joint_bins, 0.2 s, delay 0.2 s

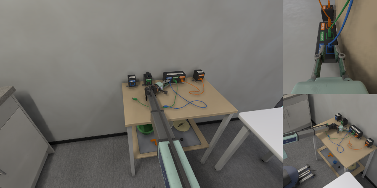R joints 3 80 214 203 -96 -58 11, 1025 -247 47, 50 -87 0, 0 0 -100, 27. Torso joints 550. Base. Camera 41 156 709, 78 -13 -61, -16 -99 0

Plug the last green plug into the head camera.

126 133 125 125 131 127 122 72 128 128 128 128
